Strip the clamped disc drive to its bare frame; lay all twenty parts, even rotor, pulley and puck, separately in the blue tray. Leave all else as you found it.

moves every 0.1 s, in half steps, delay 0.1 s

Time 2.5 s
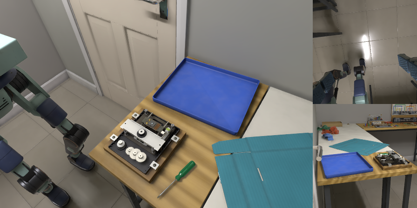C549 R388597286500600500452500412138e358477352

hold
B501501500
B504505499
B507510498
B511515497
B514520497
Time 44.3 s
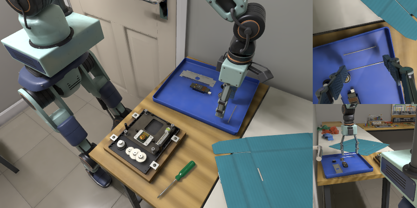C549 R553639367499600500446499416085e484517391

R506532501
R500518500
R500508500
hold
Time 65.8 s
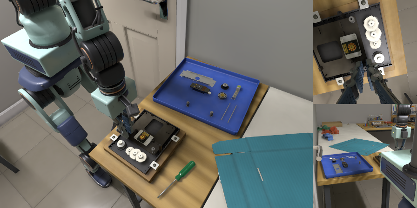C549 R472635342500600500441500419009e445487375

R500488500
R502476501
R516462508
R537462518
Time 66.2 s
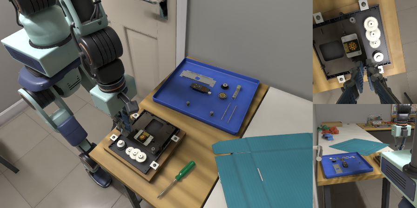C549 R472631342500600500441500419009e444486376

R565476532
R587492545500498500500
R599500550500496500500
R600502550502496500500
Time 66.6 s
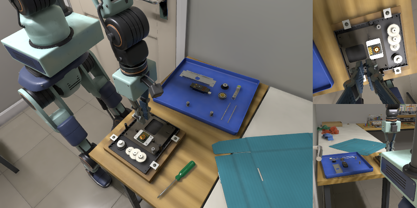C549 R488627350500600499442499419009e448485383

R600504550502496500500
R600506550500496498500
R601512552500496498500
R596520549500496498500
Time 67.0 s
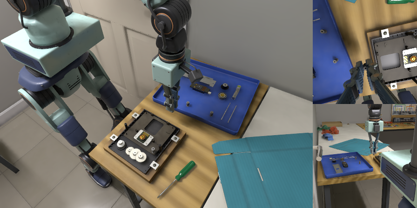C549 R510628361499600500444499417009e459490388

R586532543501496498500
R575544539501496498500
R552548527
R526546512
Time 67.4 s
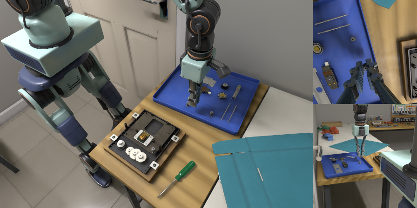C549 R527636370499600500446500416009e471499392

R509534502500500498500
R502522500
hold
hold
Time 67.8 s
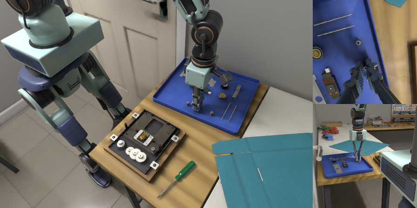C549 R529642371500600500446500416009e476505392

hold
hold
R498502499
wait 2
R498502499500500500510
hold
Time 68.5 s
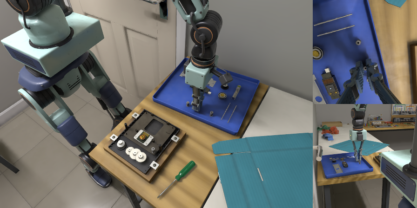C549 R529642371500600500446500416009e476505391

hold
hold
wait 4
R502500501
hold
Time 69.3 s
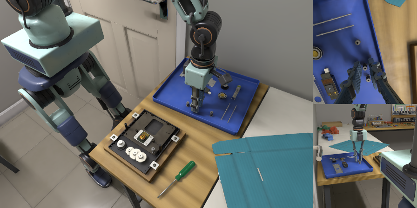C549 R529642371500600500446500416019e476505391

hold
hold
R500486500
R497472497
